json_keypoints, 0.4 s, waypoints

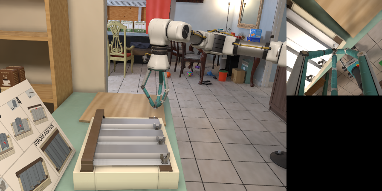R 642 -51 140, 0 0 -100, -93 -37 0, 9, tips 0 -12 199, 9 5 199, -8 5 198. Base. Camera 517 855 483, 18 -93 -32, -98 -21 4
{"arm": {"points": [641.4, -51.2, 260.3, 654.9, -46.0, 140.4, 628.3, -56.5, 140.3], "thumb": [0.0, -12.2, 198.6], "index": [9.4, 5.4, 198.6], "middle": [-7.7, 4.7, 197.9]}, "base": [0.0, 0.0, 0.000]}

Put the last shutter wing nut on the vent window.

{"arm": {"points": [642.3, -50.5, 227.2, 653.6, -50.9, 107.3, 634.7, -57.4, 107.2], "thumb": [0.0, -6.6, 197.0], "index": [2.4, -0.6, 194.6], "middle": [-2.7, 2.7, 195.9]}, "base": [0.1, -0.1, -0.001]}
